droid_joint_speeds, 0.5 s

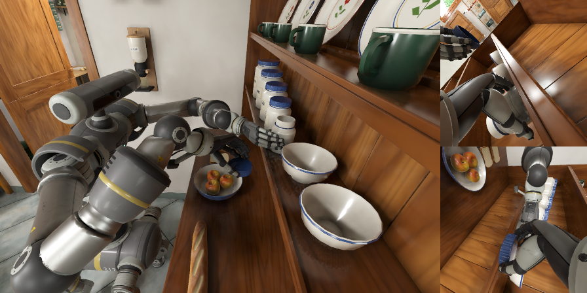R joints 117 63 -61 109 86 -66 -43, 654 -232 1239, 74 -19 -65, 25 97 0, 54, tips 13 6 105, 17 73 105, 3 73 105, -10 66 102, -23 67 92. L joints 115 22 -81 89 22 -31 -21, 784 -79 1238, 100 -3 0, 3 100 0, 81, tips 13 11 103, 17 -88 104, 3 -89 105, -11 -90 102, -23 -89 85. Torso joints 189. Camera 613 -650 1559, -2 85 -53, 100 3 2

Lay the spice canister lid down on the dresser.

[-0.59, 0.18, -0.16, -0.04, 0.34, 0.61, -0.85, 0.51, 0.000, 0.011, -0.005, 0.000, -0.006, -0.002, 0.000, -0.002, -0.001, 0.000, 0.000, 0.000, 0.000, 0.000, 0.000, -0.05, 0.16, 0.08, 0.54, -0.10, -0.38, 0.13, 0.00, 0.000, 0.000, 0.000, 0.000, 0.000, 0.000, 0.000, 0.000, 0.000, 0.000, 0.000, 0.000, 0.000, 0.000, 0.000, 0.002]
